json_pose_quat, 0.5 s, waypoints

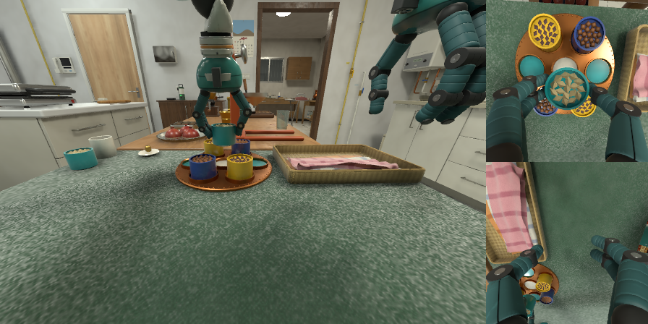R 424 -217 168, 0 0 -100, -100 -1 0, 71, tips 0 -45 145, 12 44 146, -12 44 147. L 581 45 106, 23 -1 -97, -1 -100 1, 50, tips 0 35 145, 12 -33 147, -12 -33 146. Base. Head 0 22. Camera 190 0 181, 93 0 -38, 0 -100 0
{"right": {"position": [0.424, -0.217, 0.168], "rotation": [0.000, 0.709, -0.705, 0.003], "gripper": 0.071, "thumb": [0.000, -0.045, 0.145], "index": [0.012, 0.044, 0.146], "middle": [-0.012, 0.044, 0.147]}, "left": {"position": [0.581, 0.045, 0.106], "rotation": [0.004, 0.993, -0.004, 0.115], "gripper": 0.050, "thumb": [0.000, 0.035, 0.145], "index": [0.012, -0.033, 0.147], "middle": [-0.012, -0.033, 0.146]}, "base": [0.000, 0.000, 0.000], "head": [-0.002, 0.385]}

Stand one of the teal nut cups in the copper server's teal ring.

{"right": {"gripper": 0.072}, "left": {"position": [0.593, -0.025, 0.095], "rotation": [0.005, 0.993, -0.004, 0.117], "gripper": 0.035, "thumb": [0.000, 0.023, 0.143], "index": [0.012, -0.022, 0.145], "middle": [-0.012, -0.024, 0.145]}, "head": [0.000, 0.383]}
